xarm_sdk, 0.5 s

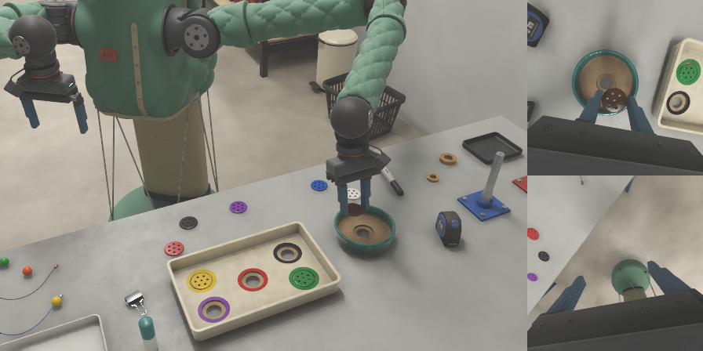R 637 73 228, 0 0 -100, 0 -100 0, 110. L 626 752 85, 21 14 -97, 57 -82 0, 44. Camera 1531 729 852, -78 -16 -61, -20 98 -1
right.set_servo_cartesian([637.5, 72.8, 227.9, 179.9, 0.1, 0.0])
right.set_gripper_position(850)
left.set_servo_cartesian([626.0, 752.1, 85.4, 179.7, -14.6, 35.0])
left.set_gripper_position(336)

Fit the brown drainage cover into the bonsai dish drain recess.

right.set_servo_cartesian([637.5, 73.1, 227.8, 179.9, 0.2, 0.1])
left.set_servo_cartesian([632.2, 781.2, 73.6, 179.9, -14.9, 35.0])
left.set_gripper_position(302)
